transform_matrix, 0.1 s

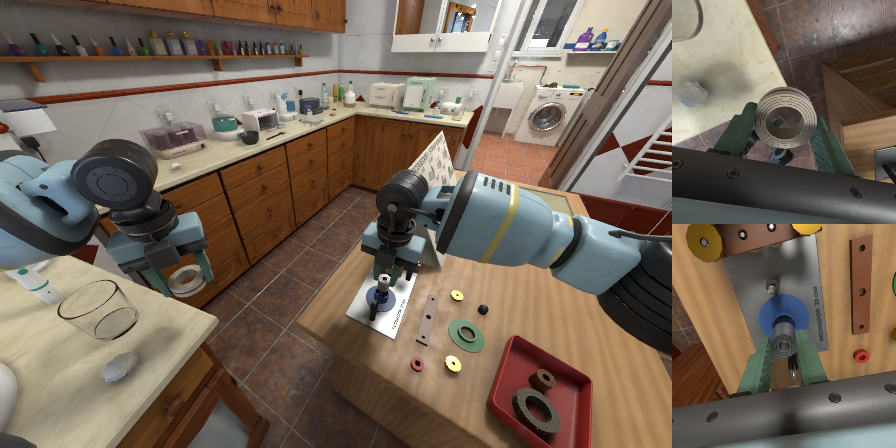R 550 -46 93, 0 0 -100, -35 -93 0, 25. L 430 317 161, 0 -1 -100, 63 -77 1, 56. Base. Head 9 37. Camera 212 13 488, 79 12 -60, 15 -99 0
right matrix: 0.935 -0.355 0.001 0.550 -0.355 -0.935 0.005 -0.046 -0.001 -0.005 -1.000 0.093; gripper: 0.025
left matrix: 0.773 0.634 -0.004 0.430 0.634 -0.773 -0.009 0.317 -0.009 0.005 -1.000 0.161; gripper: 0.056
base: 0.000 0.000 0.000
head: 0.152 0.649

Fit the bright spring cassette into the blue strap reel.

right matrix: 0.935 -0.355 0.002 0.550 -0.355 -0.935 0.006 -0.046 0.000 -0.006 -1.000 0.088; gripper: 0.017
left matrix: 0.773 0.634 -0.003 0.430 0.634 -0.773 -0.009 0.317 -0.008 0.005 -1.000 0.161; gripper: 0.048
